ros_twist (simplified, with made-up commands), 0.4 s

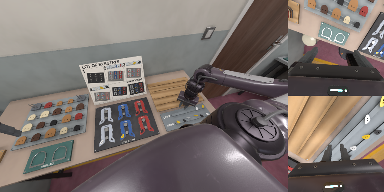R 271 -448 58, 0 0 -100, -87 -50 0, 24. L 445 360 274, 0 0 -100, 0 -100 0, 110. Base. Head -31 53. Camera 117 -40 633, 52 -32 -80, -52 -85 0

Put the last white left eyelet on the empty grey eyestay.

right_twist: {linear: {x: -0.102, y: -0.200, z: -0.014}, angular: {x: 0.00, y: 0.00, z: 0.00}}
right_gripper: {position: 0.024}
left_twist: {linear: {x: 0.000, y: 0.000, z: 0.000}, angular: {x: 0.00, y: 0.00, z: 0.00}}
left_gripper: {position: 0.110}
cmd_vel: {linear: {x: 0.000, y: 0.000}, angular: {z: 0.000}}
head: {pan: 0.00, tilt: 0.00}
